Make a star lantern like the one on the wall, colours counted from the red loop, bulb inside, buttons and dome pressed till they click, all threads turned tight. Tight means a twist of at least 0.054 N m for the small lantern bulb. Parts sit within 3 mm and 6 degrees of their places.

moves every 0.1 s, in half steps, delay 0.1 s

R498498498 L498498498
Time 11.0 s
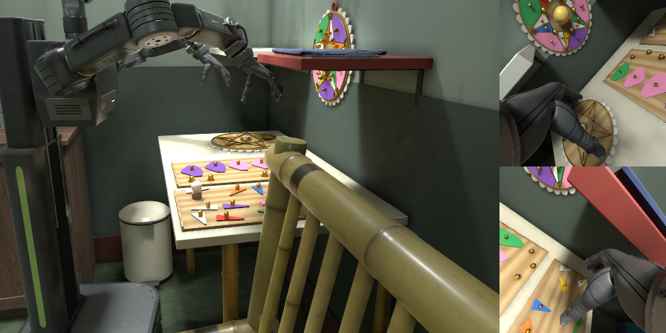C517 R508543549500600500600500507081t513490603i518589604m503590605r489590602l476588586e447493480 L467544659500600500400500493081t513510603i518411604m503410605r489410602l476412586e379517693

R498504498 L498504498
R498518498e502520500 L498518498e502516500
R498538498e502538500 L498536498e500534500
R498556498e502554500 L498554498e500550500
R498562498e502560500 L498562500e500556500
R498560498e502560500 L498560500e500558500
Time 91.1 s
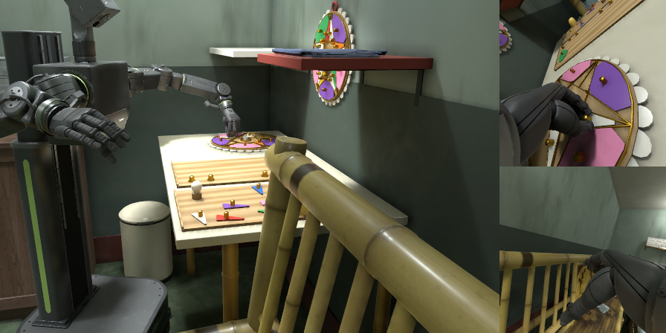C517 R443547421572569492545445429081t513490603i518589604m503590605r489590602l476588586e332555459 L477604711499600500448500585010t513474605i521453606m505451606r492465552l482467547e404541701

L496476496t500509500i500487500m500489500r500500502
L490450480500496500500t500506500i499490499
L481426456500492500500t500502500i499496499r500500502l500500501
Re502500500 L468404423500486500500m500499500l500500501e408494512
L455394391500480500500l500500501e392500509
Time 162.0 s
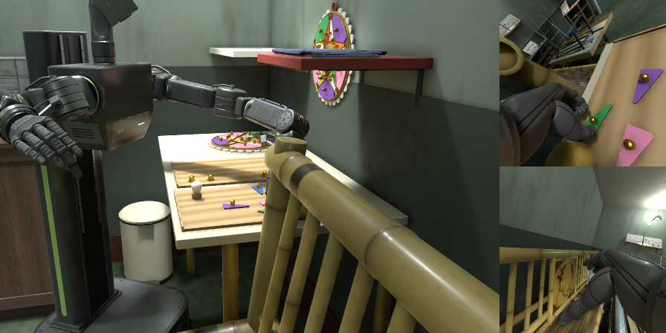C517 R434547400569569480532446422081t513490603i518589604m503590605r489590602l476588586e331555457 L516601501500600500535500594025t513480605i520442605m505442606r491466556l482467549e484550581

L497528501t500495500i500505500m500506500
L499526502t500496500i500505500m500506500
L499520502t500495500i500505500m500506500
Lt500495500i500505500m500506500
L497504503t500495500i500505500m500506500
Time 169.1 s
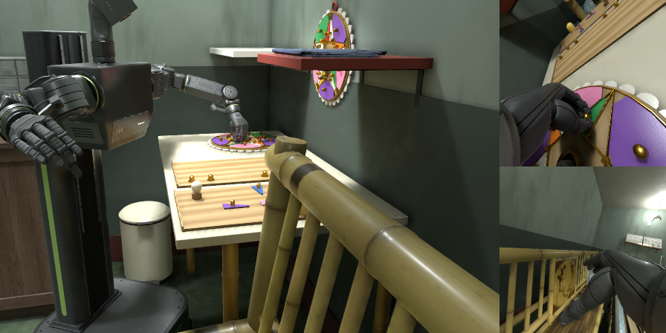C517 R434547401569569480532445423081t513490603i518589604m503590605r489590602l476588586e331555457 L486604683500600500451500587005t513470605i520451605m505454606r491466553l482467547e409539689

Lt500501500i500499500m500499500r500501500
Lt500501500i500499500r500500501
Lt500502500i500498500m500498500
L500496500t500503500i500497500m500497500
L500488500t500506500i500494500m500492500
L499476497t500510499i500490499m500487499r500500501l500500501
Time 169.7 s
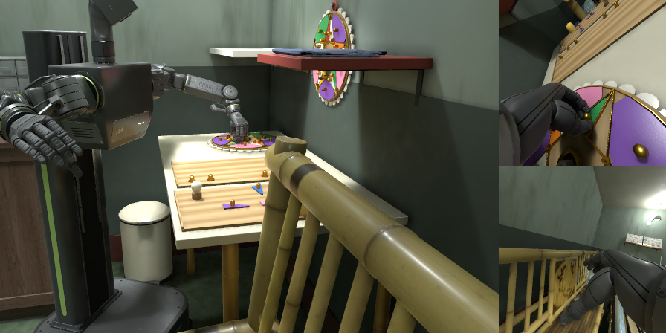C517 R434547401569569480532445423081t513490603i518589604m503590605r489590602l476588586e331555457 L486604683500600500451500587011t513473605i520448606m505451606r492466553l482467547e409539689

L501462492i500492500r500500502
L504454478500502500500m500494500l500500501
L507462443500504500500t500502500l500500501
L513476403500506500500l500500501
L521488363500508500500l500500501e516498502
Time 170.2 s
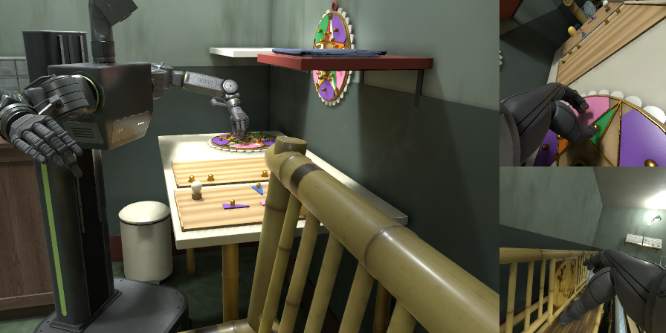C517 R434547401569569480532445423081t513490603i518589604m503590605r489590602l476588586e331555457 L487597678500600500453500588031t513482604i520439606m506439605r492466555l482467549e408538689

L523496337500510500500
L527498321498512499500
L526498312498512499500
L526498310498512499500
L525498307498512499500
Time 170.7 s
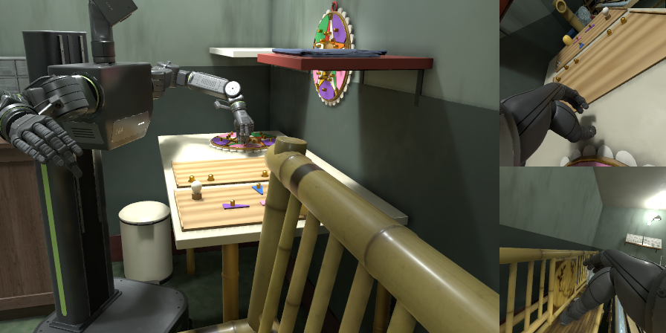C517 R434547401569569480532445422081t513490603i518589604m503590605r489590602l476588586e331555457 L493596642500600501459499591031t513482604i520439606m506439605r492466555l482467550e418537689

L525500307498514499500
L525500307496514499500
L525500307496512499500
L525498309498512499500
L525498307498512499500e658522420
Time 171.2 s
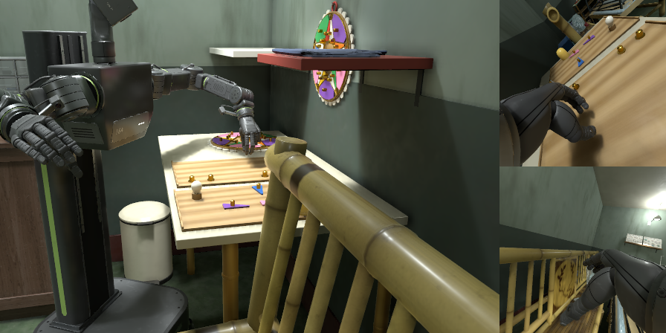C517 R434547401569569480532445422081t513490603i518589604m503590605r489590602l476588586e331555457 L498597605499600501468499595031t513482604i520439606m506439605r492466555l482467550e445540682

L525498307498512499500e656516400
L527498308498512499500e649512383
L526498310499512497500e638512366
L525498314499512497500e622510356
L522500321499512497500e602512354
